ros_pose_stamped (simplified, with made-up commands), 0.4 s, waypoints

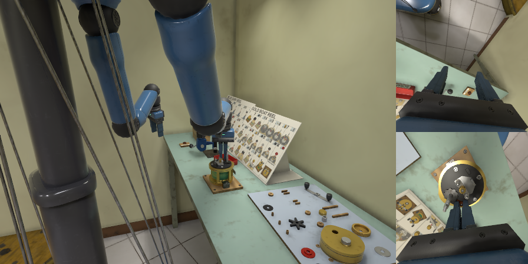R 506 121 114, 0 0 -100, -71 70 0, 8. L 390 504 163, 11 10 -99, 2 99 10, 64. Base. Camera -166 -581 527, 58 76 -30, 79 -61 -3
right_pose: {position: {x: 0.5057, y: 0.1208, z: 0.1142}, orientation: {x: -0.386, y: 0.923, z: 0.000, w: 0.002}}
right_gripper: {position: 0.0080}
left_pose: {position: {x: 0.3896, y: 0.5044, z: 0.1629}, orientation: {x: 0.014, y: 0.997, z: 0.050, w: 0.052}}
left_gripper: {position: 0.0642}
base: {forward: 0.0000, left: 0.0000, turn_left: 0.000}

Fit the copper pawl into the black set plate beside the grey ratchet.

right_pose: {position: {x: 0.5059, y: 0.1202, z: 0.1115}, orientation: {x: -0.386, y: 0.923, z: -0.001, w: 0.002}}
right_gripper: {position: 0.0230}
left_pose: {position: {x: 0.3896, y: 0.5042, z: 0.1630}, orientation: {x: 0.014, y: 0.997, z: 0.051, w: 0.052}}
base: {forward: 0.0000, left: -0.0001, turn_left: 0.000}
